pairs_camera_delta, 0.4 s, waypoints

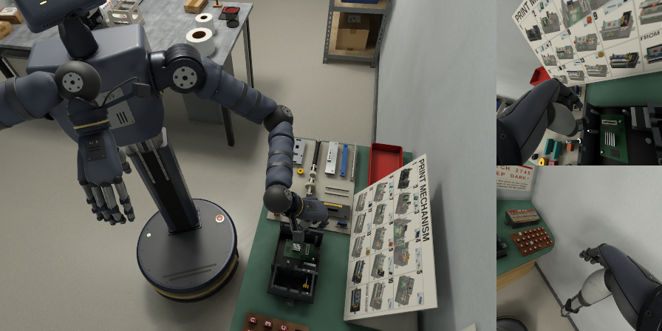R -242 52 674, 8 61 79, 22 76 -61, 96, tips 15 -12 123, 21 106 124, 4 106 125, -13 107 122, -28 104 102. L 194 189 1005, 8 61 79, -96 26 -10, 9, tips 15 -29 124, 16 -64 125, 7 -43 74, -10 -40 66, -21 -39 59. Base. Camera 1020, -8 -61 -79

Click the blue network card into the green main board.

R: position x=+0 y=+0 z=+0 thumb thumb_x=+0 thumb_y=+0 thumb_z=+0 | L: position x=+73 y=-21 z=+28 rotation rx=-3.2 ry=-25.1 rz=-31.7 grip=-8 thumb thumb_x=+0 thumb_y=-3 thumb_z=-1 index index_x=+0 index_y=+3 index_z=-1 middle middle_x=+0 middle_y=+0 middle_z=+0 ring ring_x=+0 ring_y=+0 ring_z=+0 little little_x=+0 little_y=+0 little_z=+0 | base forward=+0 left=+0 turn_left=+0.0
